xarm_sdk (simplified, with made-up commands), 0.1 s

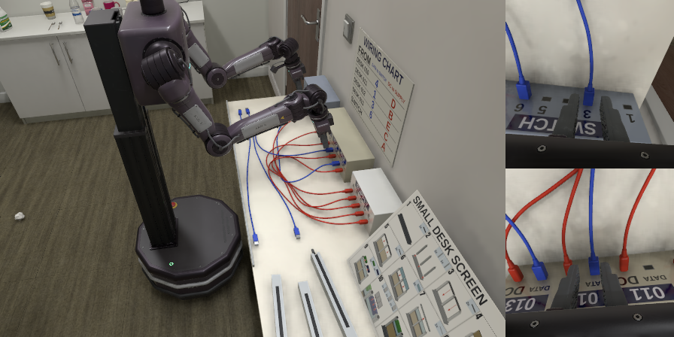R 598 -164 835, 25 -1 -97, 3 100 0, 25. L 600 239 837, 26 0 -96, -2 100 0, 25. Base. Camera 205 -1257 1699, 8 75 -65, 99 -14 -4
right.set_servo_cartesian([597.7, -164.1, 834.7, 179.9, 14.2, 178.2])
right.set_gripper_position(189)
left.set_servo_cartesian([600.1, 238.8, 837.2, -179.9, 15.3, -178.9])
left.set_gripper_position(190)
base.move(0.0, 0.0, 0.0)

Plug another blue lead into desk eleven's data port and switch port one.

right.set_servo_cartesian([582.8, -187.0, 839.0, 179.2, 15.7, 171.3])
left.set_servo_cartesian([581.2, 237.5, 840.3, -179.8, 16.2, -172.2])
base.move(0.1, -0.1, 0.0)
